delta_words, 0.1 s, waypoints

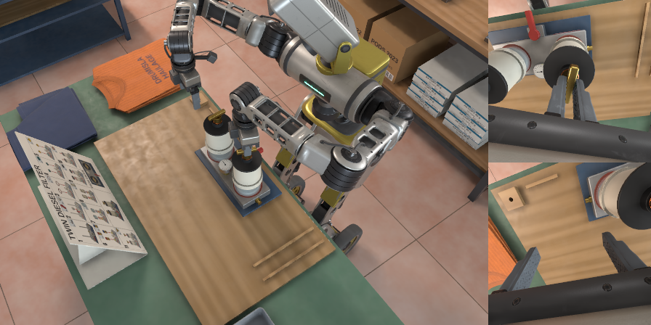R -192 1035 969, 1 100 -1, 48 -1 -87, 90. L -16 1019 747, 0 100 -1, 21 -1 -98, 11. Base. Camera 1262, -2 82 57, 100 2 0

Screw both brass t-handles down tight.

R left 24 down 31 away 26 ccw 1 L up 1 tipaway 0 close 11 B500500501
